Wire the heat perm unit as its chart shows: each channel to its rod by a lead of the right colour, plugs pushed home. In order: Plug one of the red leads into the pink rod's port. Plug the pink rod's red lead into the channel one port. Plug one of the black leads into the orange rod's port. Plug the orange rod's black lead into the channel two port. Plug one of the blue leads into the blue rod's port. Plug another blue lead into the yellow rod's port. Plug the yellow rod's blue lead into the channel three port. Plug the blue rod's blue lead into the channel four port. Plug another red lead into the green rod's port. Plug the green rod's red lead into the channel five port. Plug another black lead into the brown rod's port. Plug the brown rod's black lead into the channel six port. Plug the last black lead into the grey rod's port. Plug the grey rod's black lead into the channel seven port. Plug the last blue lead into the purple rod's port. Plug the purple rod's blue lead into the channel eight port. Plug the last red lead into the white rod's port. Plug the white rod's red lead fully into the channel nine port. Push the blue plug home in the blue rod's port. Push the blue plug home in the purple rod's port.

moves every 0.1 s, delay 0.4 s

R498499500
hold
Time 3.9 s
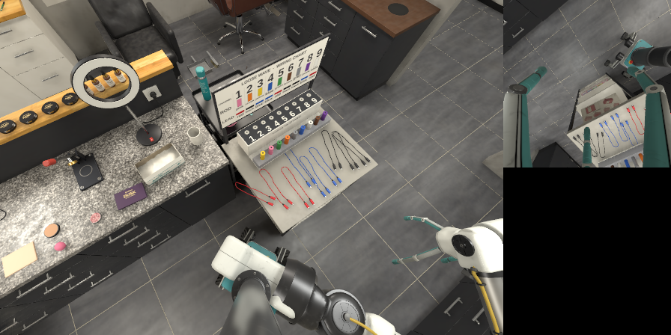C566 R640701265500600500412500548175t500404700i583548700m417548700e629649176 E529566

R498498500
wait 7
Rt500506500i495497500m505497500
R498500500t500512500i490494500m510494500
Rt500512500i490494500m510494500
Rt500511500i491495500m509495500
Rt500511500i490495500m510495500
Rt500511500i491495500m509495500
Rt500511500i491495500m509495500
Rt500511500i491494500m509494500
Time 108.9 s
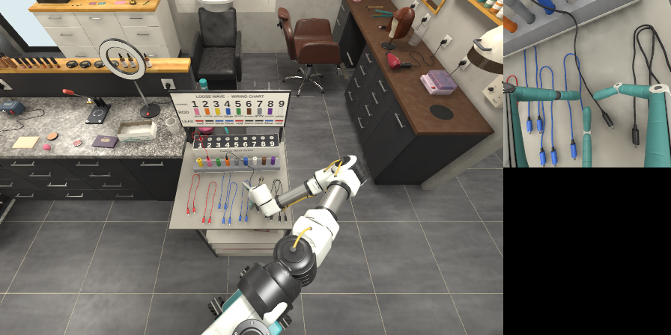C558 R499781381488591539569536437025t500481668i516510668m484509667e584666350 E458557

R504517487484498495500
R502517490488499496500t500503500i498498500m502499500
R501515493493500498500t500505500i496497500m504498500
R501513495496500498500t500505500i496497500m504498500
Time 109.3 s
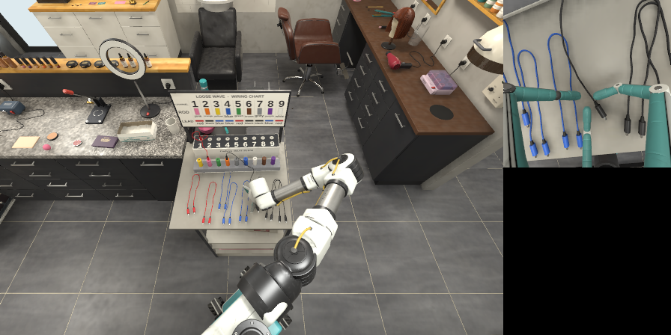C558 R501787375494598518572516433025t500481668i516510668m484509667e581666353 E458557

Rt500505500i495498500m504498500
Rt500505500i495498500m504498500
Rt500505500i495497500m504498500
Rt500505500i500500499m499500500
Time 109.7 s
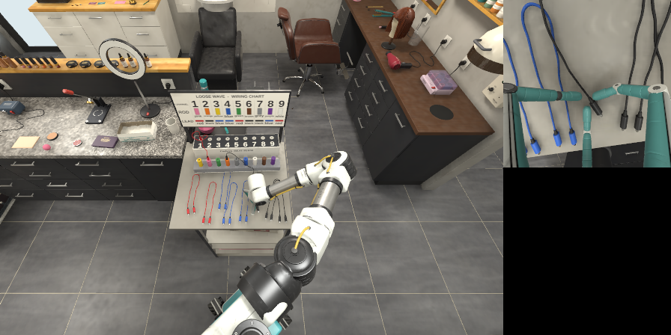C558 R502794371499600502574502433020t500484668i514508668m485508667e576667356 E458557

Rt500505500
Rt500505500
Rt500504501m500501500
Rt500504501
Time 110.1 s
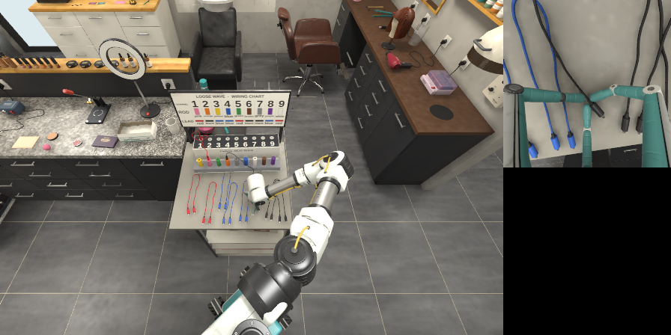C558 R503796370500600500574500433010t500490667i510506668m489506668e575668356 E458557

Rt500505500
Rt500501499i498498499m502499499
Rt500503497i495496497m506497497
R500498499t500505496i491494495m509495495
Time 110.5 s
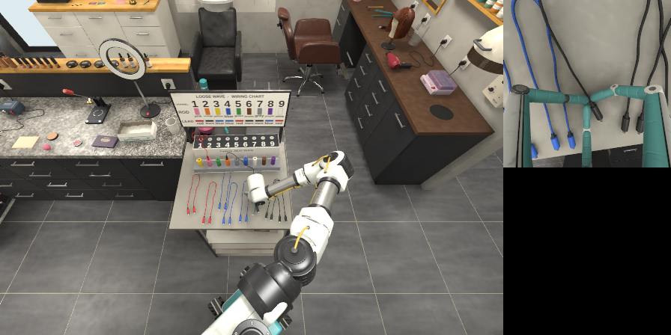C558 R503796370500600500574500433008t500497667i511507667m488507668e575668356 E458557

R499486500t500510493i487491492m512493492
R497473502502500501500t500512491i484490490m514492491
R490462510507502502500t500509494i489492494m509495495
R482458520513504503500t500505498i494495498m504497499
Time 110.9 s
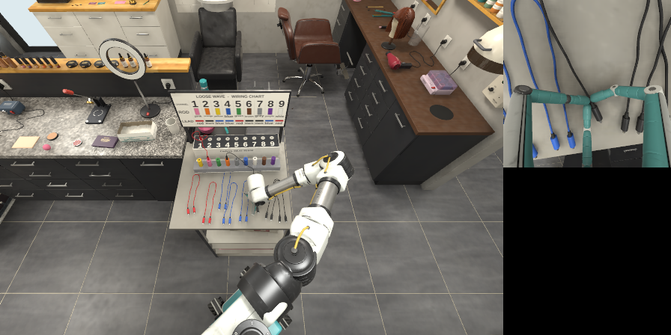C558 R503796370500600500574500433004t500499667i510507667m490506667e575668356 E458557

R473456529519506503500
R469457534521507504500i494495497
R467457536523507504500m505497497
R468456537523507505500t500506496
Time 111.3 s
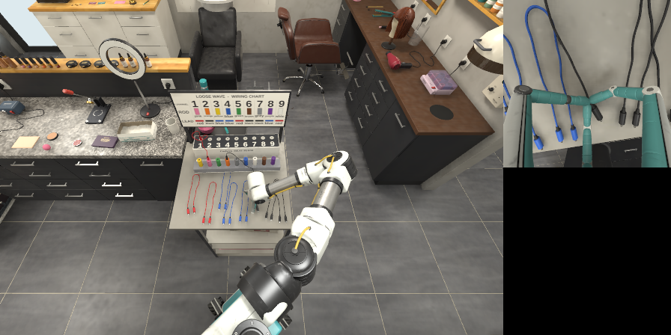C558 R502789371499600502574502432000t500500665i507506665m493504665e578666355 E458557

R469455538522506505500e487497508
R471455539521506505500
R473456541519506505500
R476456542518505505500
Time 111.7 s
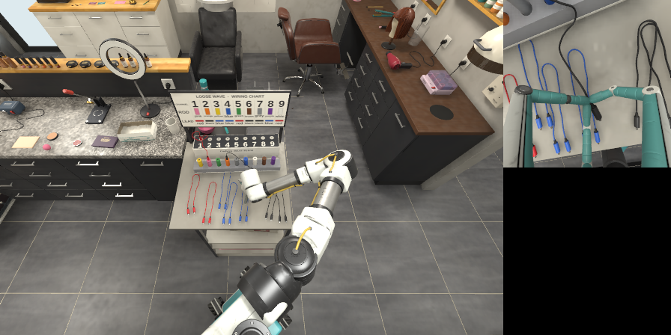C558 R492775384496597525568521430000t500499667i508506667m493504666e577665356 E458557

R478456543517504505500
R479457544516504505500
R478460546516504505500
R475464548515504505500
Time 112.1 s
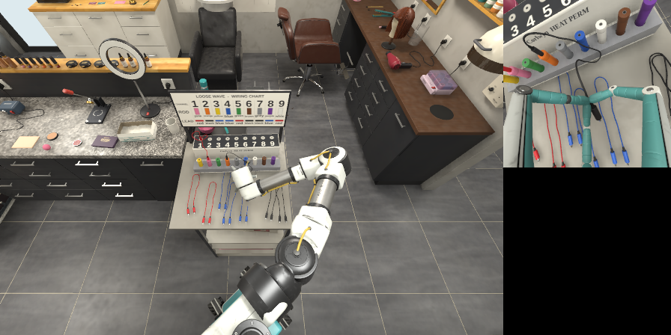C558 R482759400493587548561542433000t500499667i508506667m493504666e572664359 E458557

R472472550515504505500e474500511
R468479551515503505500e469502512
R465488551515503505500e465506512
R464495551515502505500t500507496i491494495m507496496e462511511
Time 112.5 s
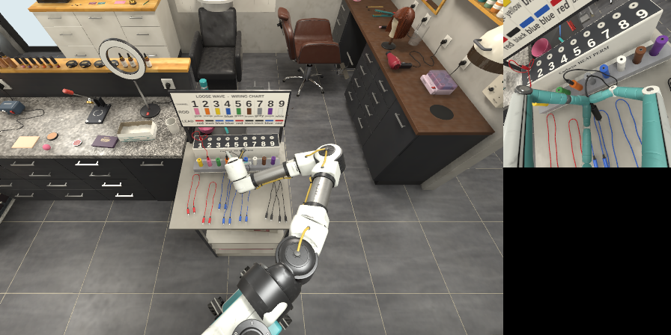C558 R474744416491576564555558439000t500500667i508506667m493504666e567663361 E458557

R464500551514502505500t500509495i490493494m509495495
R464502552513502505500t500510494i488492493m510494494
R465503552511502505500t500511493i487490492m512493493
R466505552510501504500t500512491i485489490m514492491
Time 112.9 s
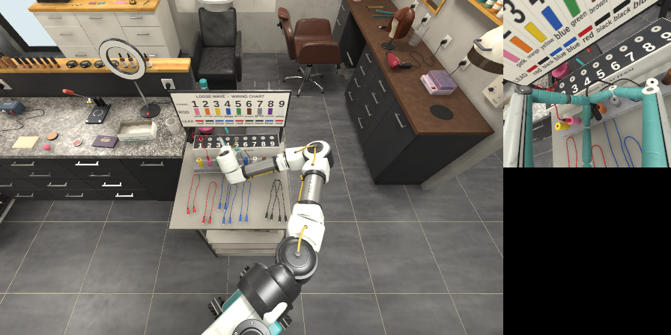C558 R464736435490564577549570448000t500500667i508506667m493504666e557664365 E458557

R466507552509501504500t500513491i484489490
R467510550508500503500m514492491
R470515541506500503500
R475520530504500502500e455522493
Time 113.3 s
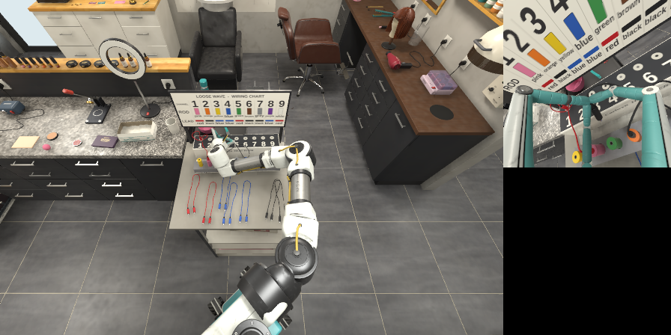C558 R451735454490551585543580458000t500500666i507506666m493504666e542668368 E458557

R481522518e461518493
R486519511e470517492
R492512505e481512494
Rt500509494i489492493m510495494
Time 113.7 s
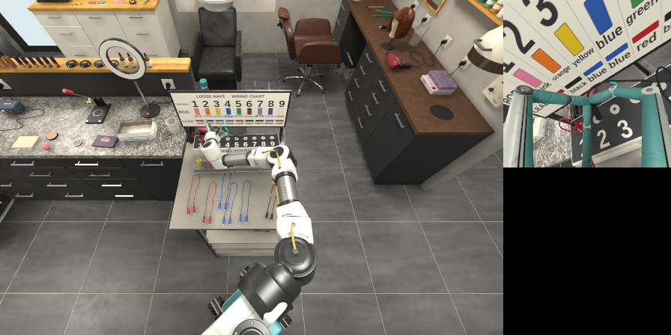C558 R440739472489543590540585465000t500501666i507506666m493504666e525675368 E458557

Rt500506497i493494496m505497497
hold
Rt500506497i493494496
Rm506497497
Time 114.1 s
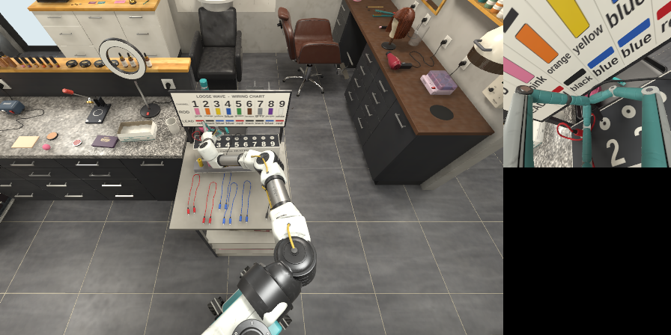C558 R435746478489541591539586466000t500501666i507506666m493504666e514681366 E458557

hold
R501500495
R502503493
R502505494
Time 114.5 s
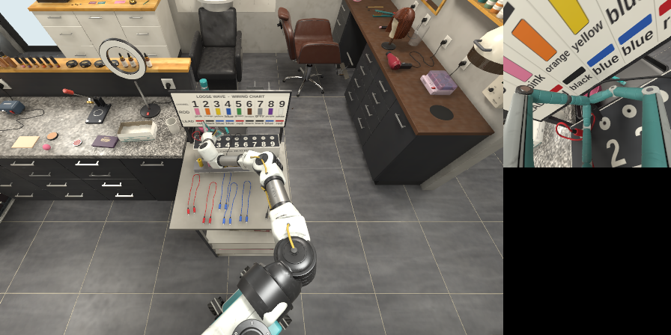C558 R435746478488541591539586466000t500500667i508506667m493504666e514681366 E458557

R500505497
R498505500
R497506501
R497506501
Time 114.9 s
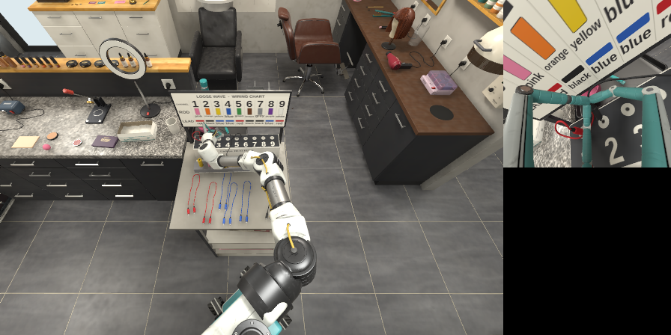C558 R435747477488541591539586466000t500500667i508506667m493504666e514682366 E458557

R498506500
R497503497500501501500
R497500495500501502500
R496498492500501503500t500507496i492494495m507497496
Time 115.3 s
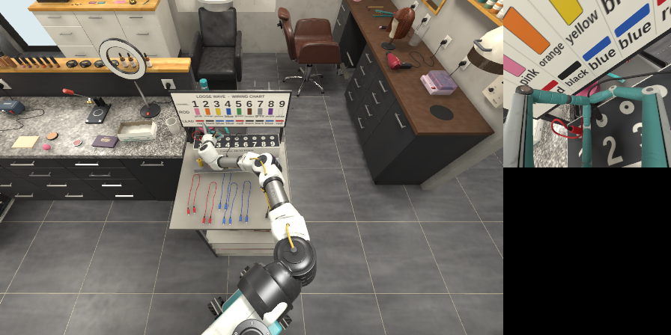C558 R434750478489541591539586466000t500500667i508506667m493504666e513683365 E458557

R496498491500501503500t500508495i490493494m509496495
R496498491500501504500t500510494i489492493m510495494
R497499492500502504500t500511493i487491492m511494493
R497500492t500512492i485490490m513493491
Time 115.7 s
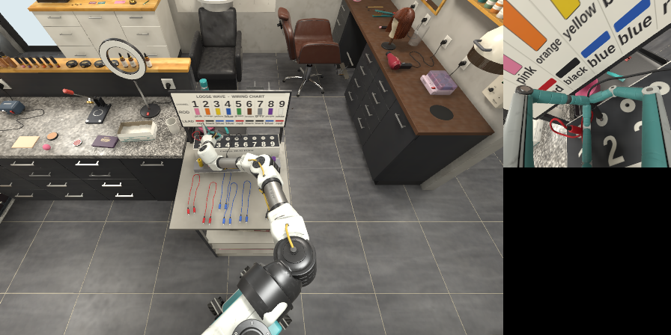C558 R433751478489541591537586466000t500500667i508506667m493504666e511685364 E458557

R497501492500502503500t500513491i484489489m514492490
R497504493
R499508495
R500513497
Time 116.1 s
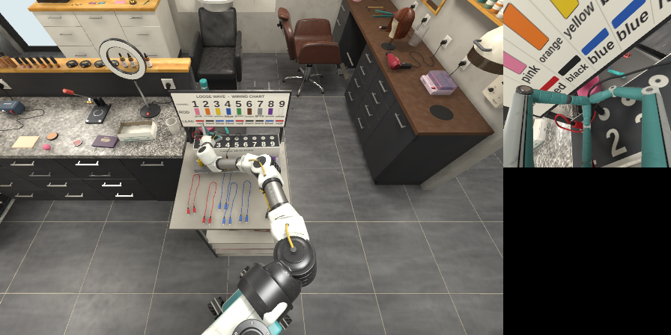C558 R432750476489541591533588465000t500500666i507506667m494503666e512685365 E458557

R501516498
R500516497
R501516497
hold
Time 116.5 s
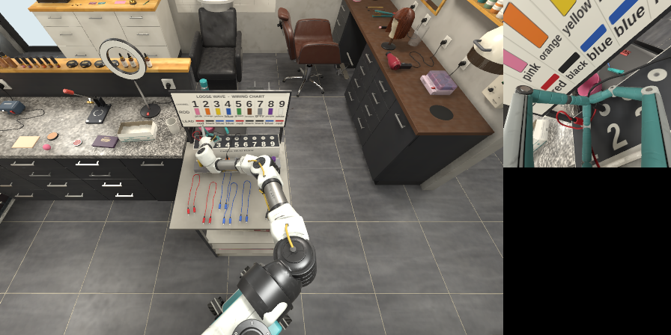C557 R432751475489540591531588465000t500500666i507506666m494503666e511685365 E458557

Ri484491490
R500508497
R500505498
R500502498
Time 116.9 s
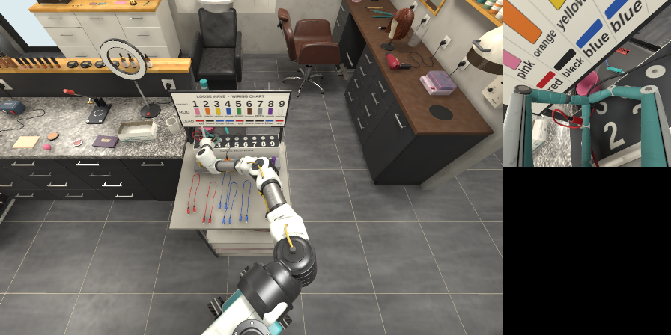C557 R432753476489540591530588465000t500499666i508503666m494502666e510687365 E458557

R500500499
R500500498
R500500498
hold
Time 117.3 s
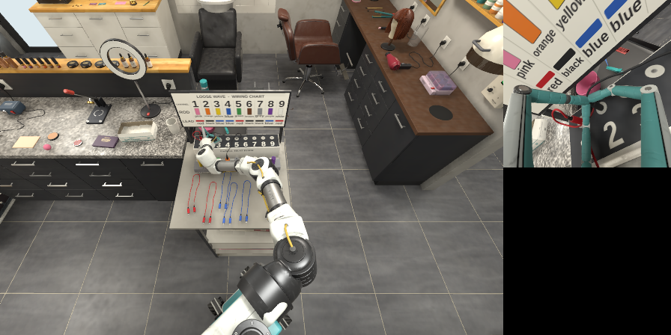C557 R432753476489541591530588464000t500499666i508503666m494502666e510687365 E458557

hold
R500500498t500512493i486493492m512494492
R501500497t500500497i494497496m504499496
Rt500487500i504503500m494505500
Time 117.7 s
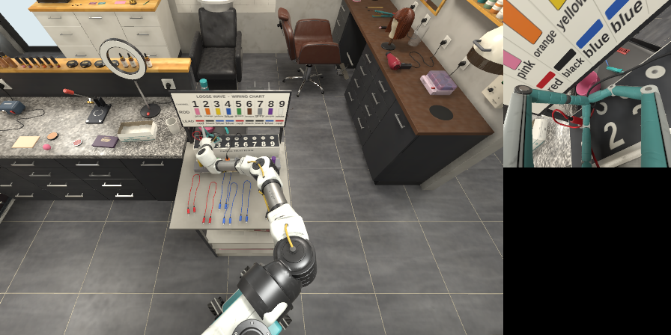C557 R432753475489541591531588464000t500499666i508504666m494502666e510687364 E458557

R501499497t500483501i508506501m490507501
R501497495t500483503i507508502m490507503
R501496492i505504501m495503502
R501496489t500499501i501501501
R501495487t500502500i500499500
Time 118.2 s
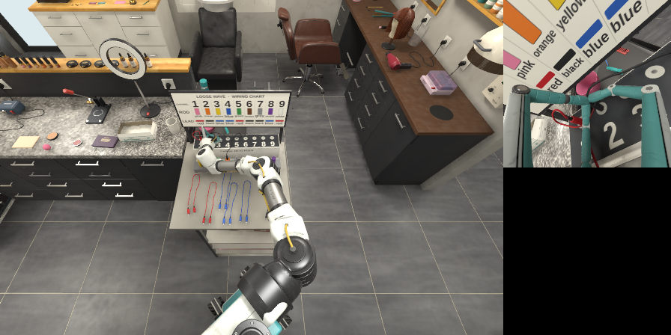C558 R432753474489541591531588464002t500496665i510503666m494503665e511687364 E458557

R502492485
R502488483
R503483478499500500500e516487506
R504479472498500500500
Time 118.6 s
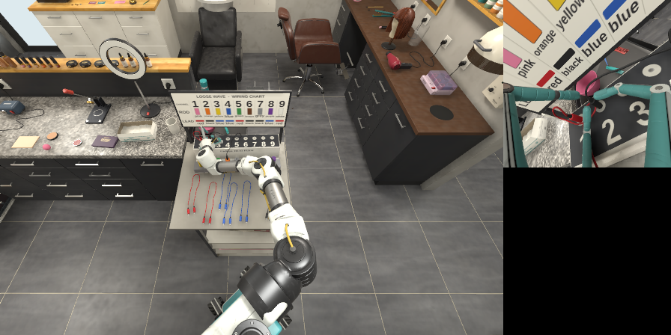C558 R432753472489540591531588464026t500480668i517510668m484509667e513686364 E458557

R505476462495500499500
R507473453493500497500
R508472446491500497500
R508472443490500496500
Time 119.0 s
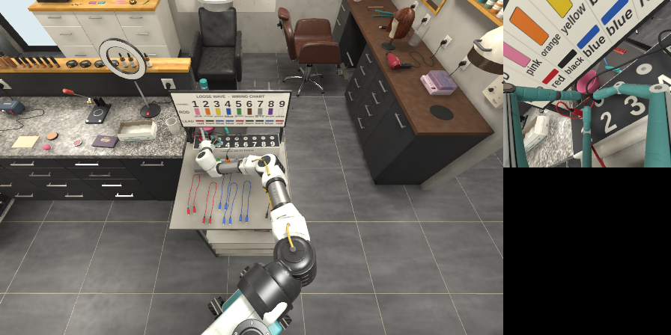C558 R433750467489541591531588464024t500482668i517509668m484509668e517684365 E458557

R509476441489500496500
R510482440489500496500e521483502
R513492438489500496500e518488501
R515501438490500497500e516493500
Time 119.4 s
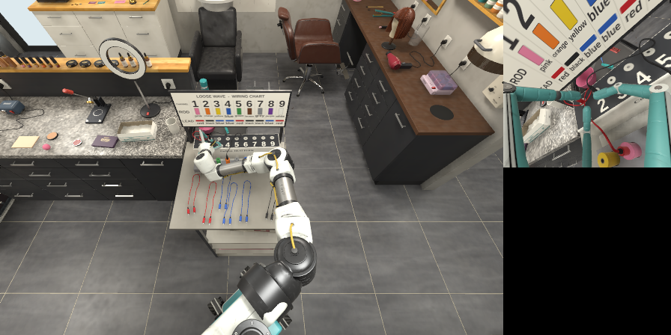C558 R435742453489547588532585458024t500482668i517509668m484509668e526677368 E458557

R516511439490500497500
R517518442490500497500
R517523443491500497500
R518525444491500497500
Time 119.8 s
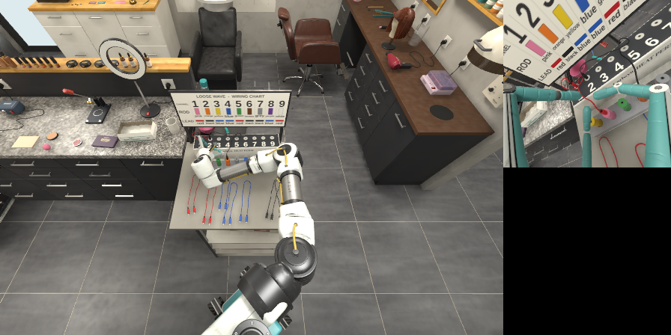C558 R439737433490558581536578449024t500482668i517509668m484509668e533671369 E458557

R518526444491500497500
R519527445491500497500
R520530447490500496500e508509497
R522533450489499496500e508509496
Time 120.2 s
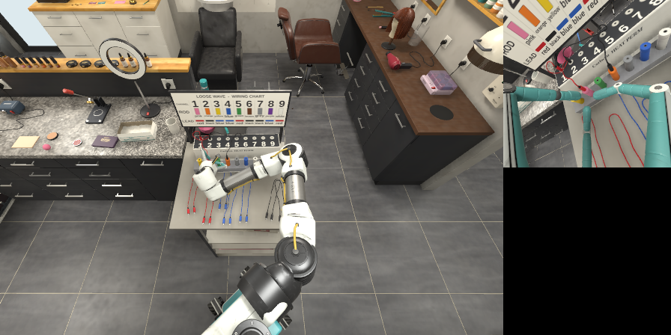C558 R444742412492567574539570440024t500482668i517509668m484509668e538672368 E458557

R523536453488499496500
R525539456487499496500
R526541458487499496500
R526541460486499496500
